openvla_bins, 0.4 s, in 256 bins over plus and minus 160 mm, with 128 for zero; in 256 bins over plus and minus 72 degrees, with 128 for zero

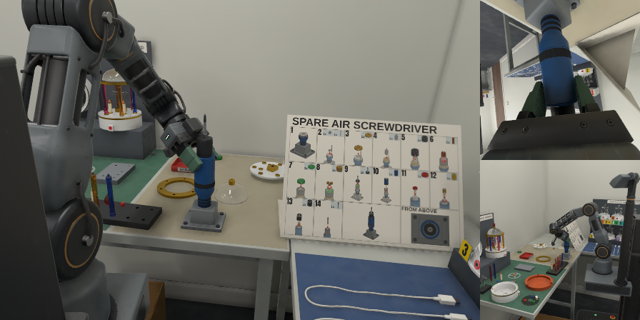R -86 2 765, 59 79 -18, 58 -27 77, 48. Base. Camera 447, 5 -93 -36

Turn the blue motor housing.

127 129 126 130 81 110 90 128 128 128
